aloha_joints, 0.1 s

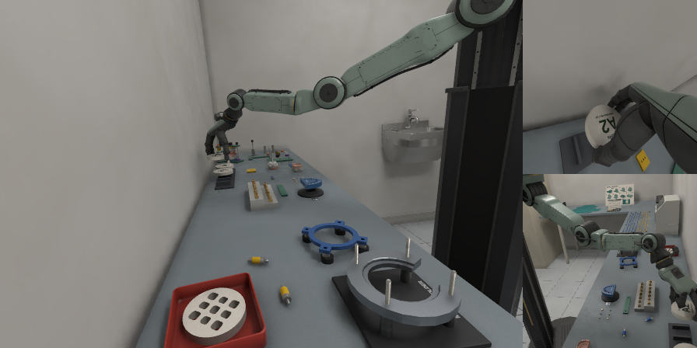R joints 50 59 39 -16 -59 24, 597 -679 143, 3 -8 -100, 32 -94 9, 91, tips 20 2 149, 31 112 150, 8 112 150, -13 52 67. Torso joints 611. Camera 929 355 317, -44 -86 -25, -88 48 -8
[0.881, 1.032, 0.682, -0.284, -1.031, 0.426, 0.79, 0.020, 0.002, 0.149, 0.031, 0.112, 0.150, 0.008, 0.112, 0.150, -0.013, 0.052, 0.067, 0.611]

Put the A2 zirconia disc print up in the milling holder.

[0.880, 1.027, 0.679, -0.286, -1.022, 0.429, 0.66, 0.021, 0.026, 0.149, 0.030, 0.100, 0.151, 0.008, 0.100, 0.149, -0.013, 0.052, 0.067, 0.634]
